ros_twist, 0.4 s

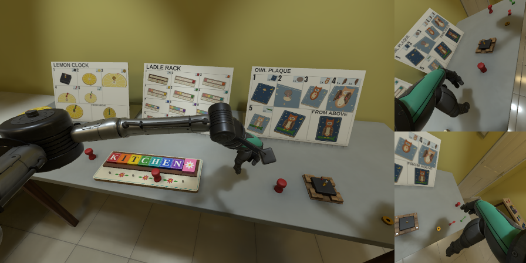R 421 -411 270, -1 0 -100, 69 -72 -1, 96, tips 15 -12 123, 21 106 124, 4 106 125, -13 107 122, -28 104 102. L 481 -53 105, -1 0 -100, -75 66 1, 46, tips 15 -16 124, 24 -77 125, 6 -77 125, -10 -40 66, -21 -39 60. Base. Head 11 32. Camera 149 18 495, 76 17 -63, 20 -98 -3

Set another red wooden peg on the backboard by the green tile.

right_twist: {linear: {x: 0.000, y: 0.000, z: 0.000}, angular: {x: 0.00, y: 0.00, z: 0.00}}
right_gripper: {position: 0.096}
right_thumb: {thumb_x: 0.000, thumb_y: 0.000, thumb_z: 0.000}
right_index: {index_x: 0.000, index_y: 0.000, index_z: 0.000}
right_middle: {middle_x: 0.000, middle_y: 0.000, middle_z: 0.000}
right_ring: {ring_x: 0.000, ring_y: 0.000, ring_z: 0.000}
right_little: {little_x: 0.000, little_y: 0.000, little_z: 0.000}
left_twist: {linear: {x: 0.026, y: -0.212, z: -0.018}, angular: {x: -0.01, y: 0.05, z: 0.62}}
left_gripper: {position: 0.046}
left_thumb: {thumb_x: 0.000, thumb_y: 0.000, thumb_z: 0.000}
left_index: {index_x: 0.000, index_y: 0.000, index_z: 0.000}
left_middle: {middle_x: 0.000, middle_y: 0.000, middle_z: 0.000}
left_ring: {ring_x: 0.000, ring_y: 0.000, ring_z: 0.000}
left_little: {little_x: 0.000, little_y: 0.000, little_z: 0.000}
cmd_vel: {linear: {x: 0.000, y: 0.000}, angular: {z: 0.000}}
head: {pan: 0.00, tilt: 0.00}
